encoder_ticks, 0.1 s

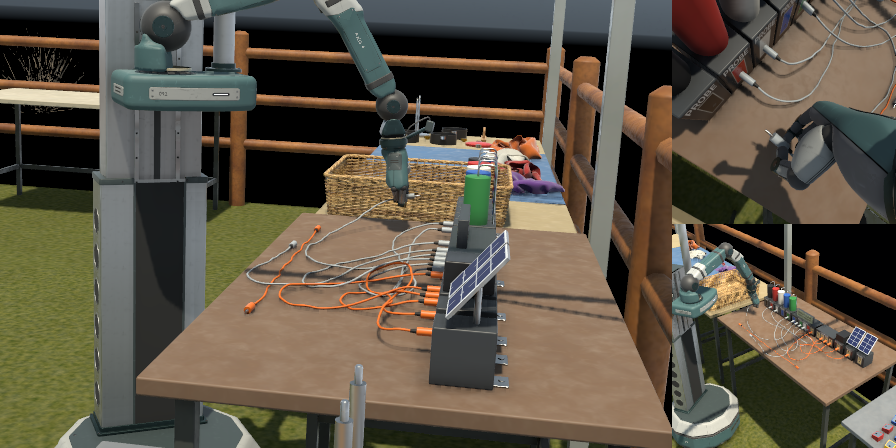R joints -70 61 88 25 107, 229 550 73, -45 44 -78, 66 -42 -62, 0, tips 18 37 105, 18 57 107, 7 45 63. Torso joints 799. Base. Camera 2299 -519 498, -90 39 -21, 39 92 4
1250,2747,3052,2327,3266,0,18,37,105,18,57,107,7,45,63,799,0,0,2048

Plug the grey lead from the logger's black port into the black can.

1248,2859,2887,2372,3260,0,21,56,94,23,36,91,7,45,63,799,0,0,2048
